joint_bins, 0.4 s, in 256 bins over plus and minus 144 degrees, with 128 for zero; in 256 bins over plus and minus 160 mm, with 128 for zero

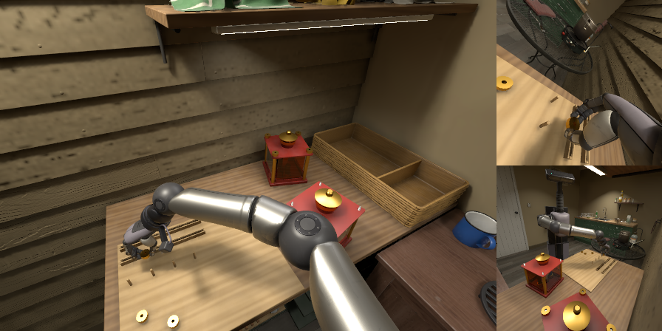R joints 91 -6 81 63 -65 -50 -33, 459 254 68, -1 0 -100, -6 100 0, 16, tips 13 25 104, 20 54 105, 6 53 105, -8 34 51. Torso joints 739. Base. Camera 138 -1 595, 79 -2 -61, -2 -100 0

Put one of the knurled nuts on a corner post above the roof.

132 142 128 139 127 127 131 3 128 128 128 128 128 128 128 128 128 128 128 127 127 128 128 128
